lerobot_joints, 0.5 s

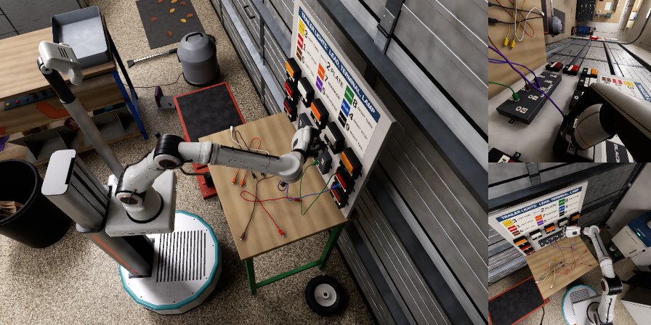R joints 7 33 74 -89 -71 32, 850 112 352, 83 25 -50, -29 96 -1, 0, tips 22 51 176, 23 80 178, 9 64 89, -14 61 79, -31 60 72. Torso joints 578. Base. Camera 557 -707 1564, -2 53 -85, 100 -5 -5
{"j1.pos": 7.0, "j2.pos": 32.7, "j3.pos": 73.9, "j4.pos": -88.7, "j5.pos": -71.3, "j6.pos": 32.3, "grip.pos": 0, "thumb_x.pos": 21.8, "thumb_y.pos": 50.8, "thumb_z.pos": 176.4, "index_x.pos": 22.7, "index_y.pos": 80.2, "index_z.pos": 178.1, "middle_x.pos": 9.1, "middle_y.pos": 64.3, "middle_z.pos": 88.7, "ring_x.pos": -14.1, "ring_y.pos": 61.1, "ring_z.pos": 79.0, "little_x.pos": -31.1, "little_y.pos": 59.7, "little_z.pos": 71.7, "t1.pos": 578.1, "forward.pos": 0.0, "left.pos": 0.0, "turn_left.pos": 0.0}

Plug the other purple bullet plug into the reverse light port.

{"j1.pos": 6.6, "j2.pos": 33.9, "j3.pos": 70.2, "j4.pos": -92.5, "j5.pos": -72.2, "j6.pos": 38.8, "grip.pos": 0, "thumb_x.pos": 23.3, "thumb_y.pos": 60.0, "thumb_z.pos": 173.9, "index_x.pos": 23.9, "index_y.pos": 71.1, "index_z.pos": 175.2, "middle_x.pos": 9.0, "middle_y.pos": 64.3, "middle_z.pos": 88.7, "ring_x.pos": -14.3, "ring_y.pos": 61.6, "ring_z.pos": 78.7, "little_x.pos": -30.6, "little_y.pos": 59.7, "little_z.pos": 71.7, "t1.pos": 578.1, "forward.pos": 0.1, "left.pos": 0.0, "turn_left.pos": 0.0}
